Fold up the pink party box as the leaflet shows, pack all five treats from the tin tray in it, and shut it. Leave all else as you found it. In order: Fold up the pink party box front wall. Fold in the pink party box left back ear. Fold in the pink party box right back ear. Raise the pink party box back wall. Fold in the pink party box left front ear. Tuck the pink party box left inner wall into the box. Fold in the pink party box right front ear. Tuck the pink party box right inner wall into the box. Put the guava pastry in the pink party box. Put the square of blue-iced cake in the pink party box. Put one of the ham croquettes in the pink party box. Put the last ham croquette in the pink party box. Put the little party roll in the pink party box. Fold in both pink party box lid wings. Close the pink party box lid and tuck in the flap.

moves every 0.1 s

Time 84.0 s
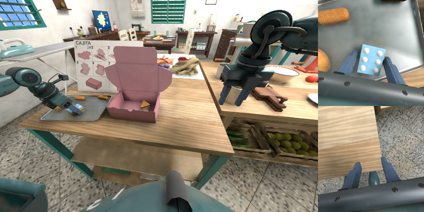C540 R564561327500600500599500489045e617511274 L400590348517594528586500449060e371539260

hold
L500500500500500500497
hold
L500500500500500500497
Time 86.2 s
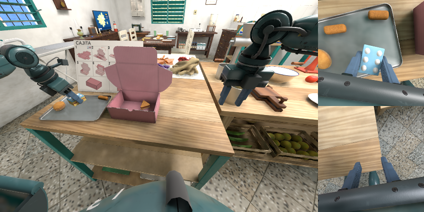C540 R564561327500600500599500489045e617511274 L410574350515595529589500454041e373534266

L550486511500491500509
L550489511501491500500
L550489511501491500500
L551491511500491500500e524481533
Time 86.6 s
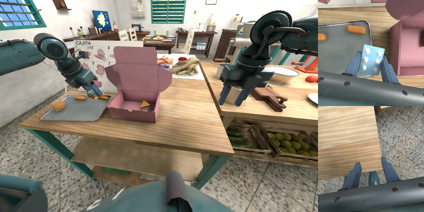C540 R564561326500600500599500489045e617511274 L432568355510595531594500467041e380527279

L551492511500491499500e527480532
L551495511500491499500e530481531
L550498511500491500500
L551502511500492500500
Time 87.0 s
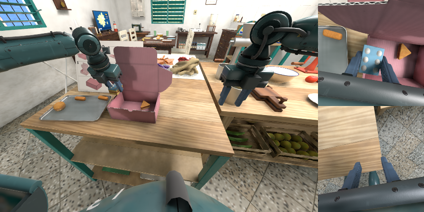C540 R564561327500600500599500489045e617512274 L454566360506595531598500480041e393519294

L548504510501493499500
L529503506501495499500
L510501502
hold
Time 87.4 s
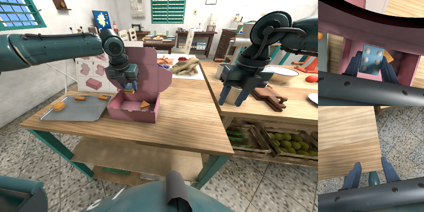C540 R564561326500600500599500489045e617512274 L467568363504595532599500487041e403517302

hold
hold
hold
L499500500
L498499501
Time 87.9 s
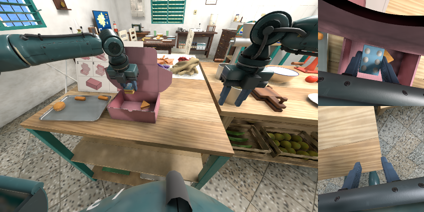C540 R564561326500600500599500489045e617512274 L467568363505595532599500487041e403517302

hold
hold
hold
L500519499e500504501
L500538499e499511503
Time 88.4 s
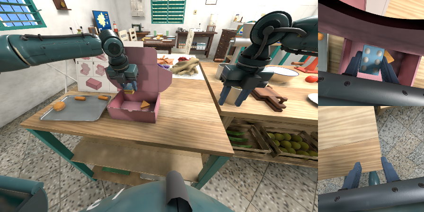C540 R564561327500600500599500489045e617512274 L467570363505595532599499487041e403517302

L500545500500501501500e499516505
L500540500e500515505
L500532499e500513504
L500522500e499509502
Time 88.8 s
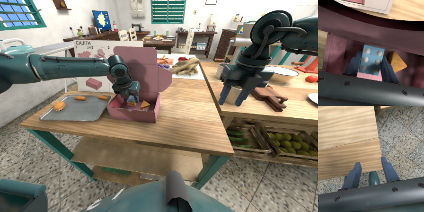C540 R564561326500600500599500489045e617511274 L467588363504595532599500486041e403524304

L500511500e500504501
hold
hold
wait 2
L500500500500500500514
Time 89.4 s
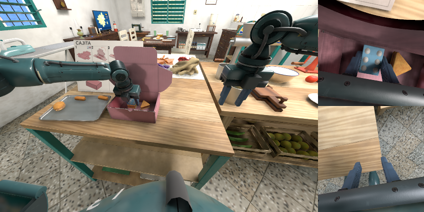C540 R564561326500600500599500489045e617511274 L467590363504595532599500486041e403525304

hold
hold
hold
L500487500
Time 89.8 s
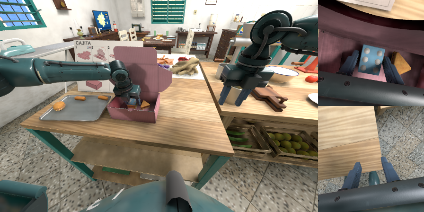C540 R564561327500600500599500489045e617511274 L467590363504595532599500486055e403525304

L500463500
L496449500500498499485
L489451499499494498500e495481490
L478464497497486497500
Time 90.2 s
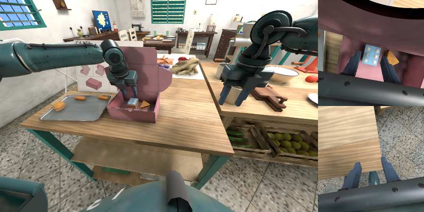C540 R564561327500600500599500489045e617511274 L465572363504595532600499490041e401518301

L465480495496476494500
L456493495496470493500
L453498495495469493500
L454499494495468493500e479504480
